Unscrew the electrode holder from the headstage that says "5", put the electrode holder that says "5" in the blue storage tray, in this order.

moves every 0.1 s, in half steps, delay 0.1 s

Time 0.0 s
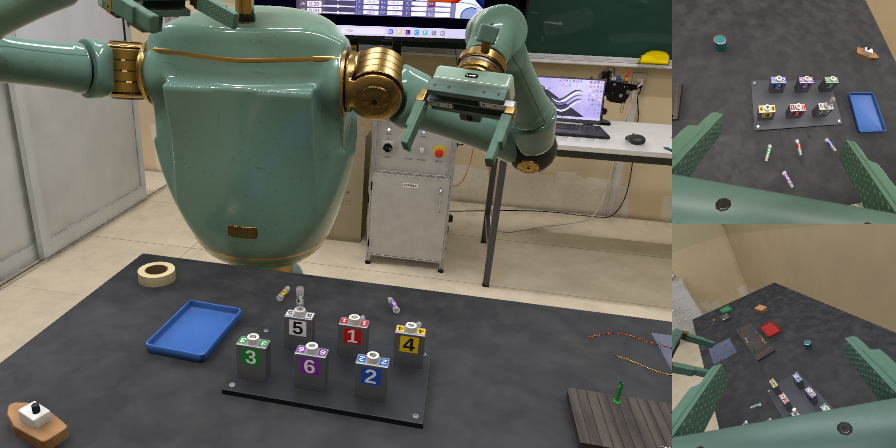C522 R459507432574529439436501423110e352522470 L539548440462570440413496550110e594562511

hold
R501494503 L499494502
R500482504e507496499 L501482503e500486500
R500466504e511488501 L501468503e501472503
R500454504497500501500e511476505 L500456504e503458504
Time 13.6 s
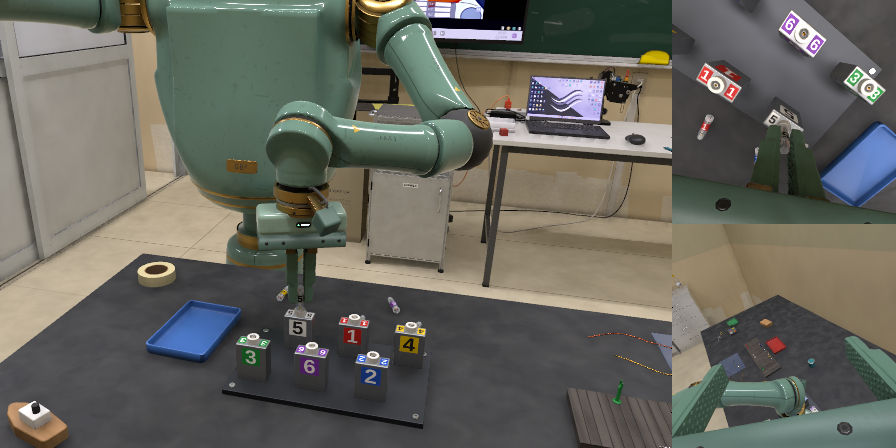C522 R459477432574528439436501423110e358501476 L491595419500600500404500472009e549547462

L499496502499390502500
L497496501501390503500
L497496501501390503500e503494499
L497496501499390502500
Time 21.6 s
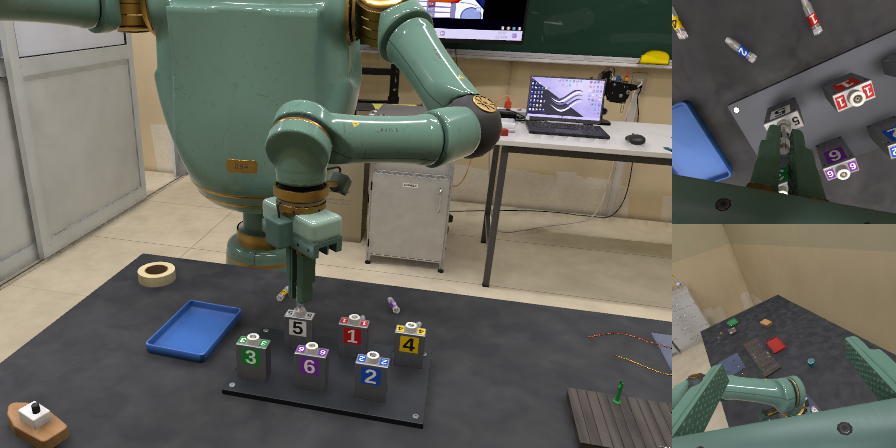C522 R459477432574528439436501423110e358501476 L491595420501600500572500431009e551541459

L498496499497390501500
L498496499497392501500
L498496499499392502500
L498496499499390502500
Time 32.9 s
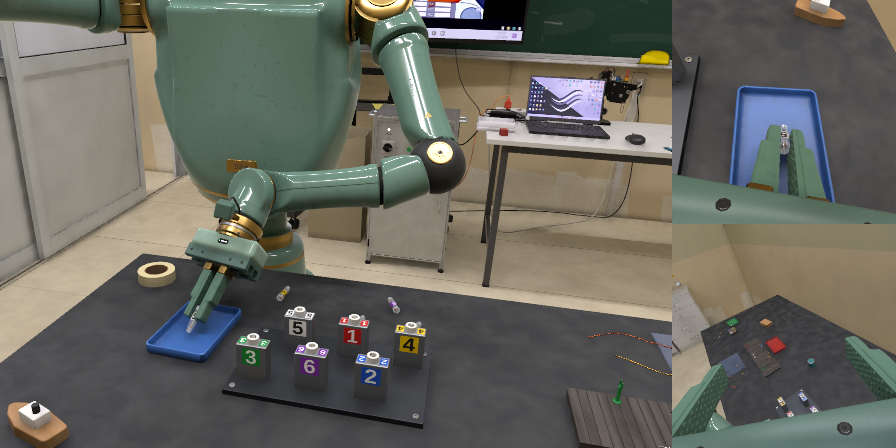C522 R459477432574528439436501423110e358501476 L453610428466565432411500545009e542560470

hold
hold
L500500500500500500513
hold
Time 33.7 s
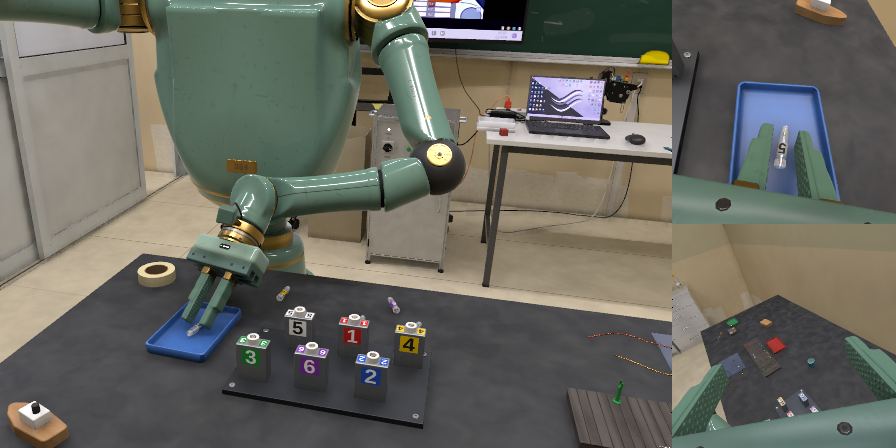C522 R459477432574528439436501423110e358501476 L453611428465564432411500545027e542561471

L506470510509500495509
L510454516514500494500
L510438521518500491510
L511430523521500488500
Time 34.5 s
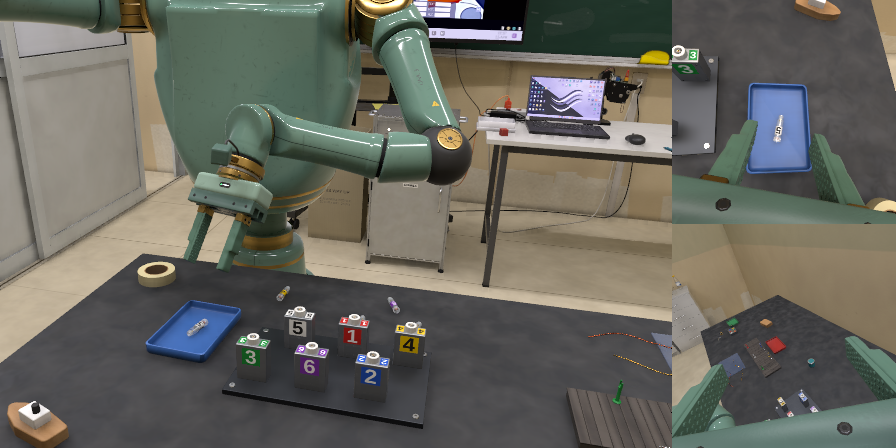C522 R459477432574528439436501423110e358501476 L456590435473580447411500546050e543555465

hold
hold
hold
hold
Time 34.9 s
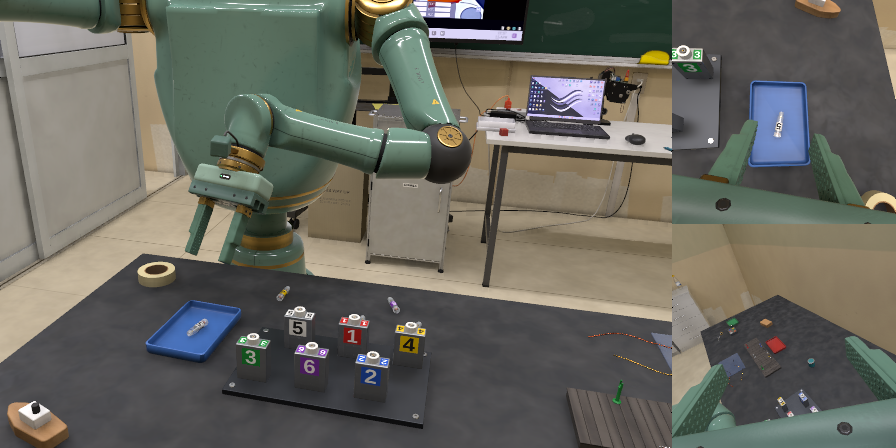C522 R459477432574528439436501423110e358501476 L457588436474582449411500546050e543554464

hold
hold
hold
hold
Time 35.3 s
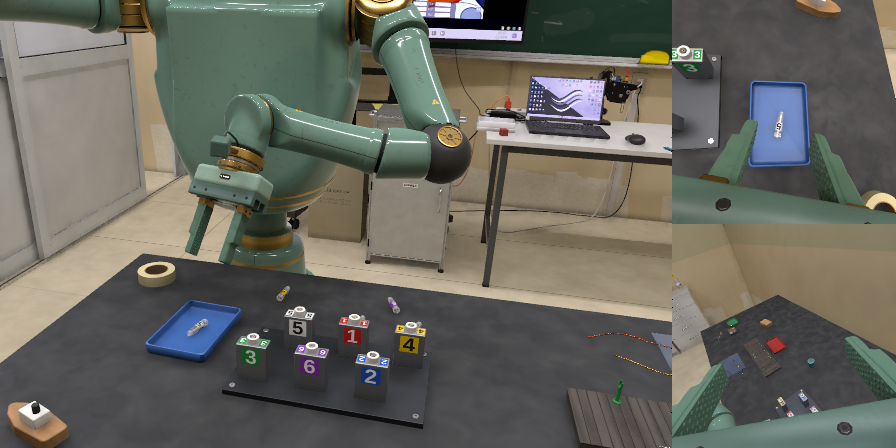C522 R459477432574528439436501423110e358501476 L457588436474582449411500545050e542554464

hold
hold
hold
hold
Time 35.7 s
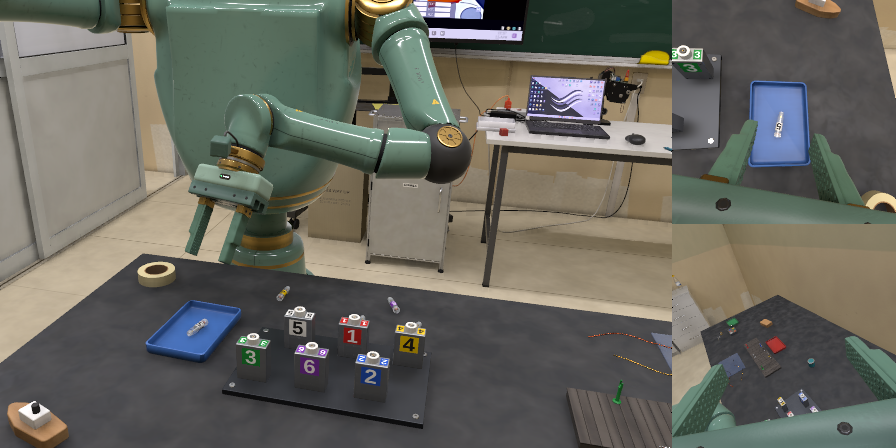C522 R459477432574528439436501423110e358501476 L457588436474582449411500545050e542554464

done
